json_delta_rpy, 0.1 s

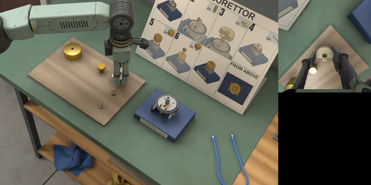R 714 -253 43, 0 0 -100, -91 -42 0, 49. Base. Camera -55 -486 1014, 59 12 -80, 29 -96 6

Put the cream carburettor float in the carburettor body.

{"arm": {"position": {"x": -1.3, "y": -2.9, "z": 13.7}, "rotation": {"roll": 0.0, "pitch": 0.0, "yaw": 1.9}, "grip": 0.37}}
